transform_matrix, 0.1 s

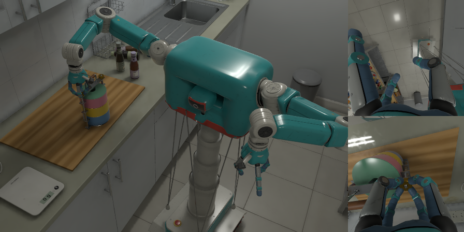R 352 -490 227, -1 -1 -100, 71 -71 0, 17, tips 0 -15 122, 15 0 122, 0 15 122, -16 0 122. L 362 345 300, 0 0 -100, 67 -74 0, 43, tips 0 28 123, 96 0 109, 0 -28 123, -96 0 108. Base. Camera 1108 555 1167, -62 -43 -66, -59 81 2
right matrix: 0.706 0.708 -0.005 0.352 0.708 -0.706 -0.010 -0.490 -0.010 0.003 -1.000 0.227; gripper: 0.017; thumb: 0.000 -0.015 0.122; index: 0.015 0.000 0.122; middle: 0.000 0.015 0.122; ring: -0.016 0.000 0.122
left matrix: 0.745 0.667 -0.004 0.362 0.667 -0.745 -0.002 0.345 -0.004 -0.001 -1.000 0.300; gripper: 0.043; thumb: 0.000 0.028 0.123; index: 0.096 0.000 0.109; middle: 0.000 -0.028 0.123; ring: -0.096 0.000 0.108
base: 0.000 0.000 0.000

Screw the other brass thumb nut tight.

right matrix: 0.718 0.696 -0.006 0.353 0.696 -0.718 -0.010 -0.490 -0.011 0.003 -1.000 0.226; gripper: 0.003; thumb: 0.000 0.007 0.108; index: -0.016 0.000 0.099; middle: 0.000 -0.017 0.099; ring: 0.017 0.000 0.098
left matrix: 0.745 0.667 -0.005 0.363 0.667 -0.745 -0.002 0.345 -0.005 -0.002 -1.000 0.300; middle: 0.000 -0.029 0.123; ring: -0.096 0.000 0.109
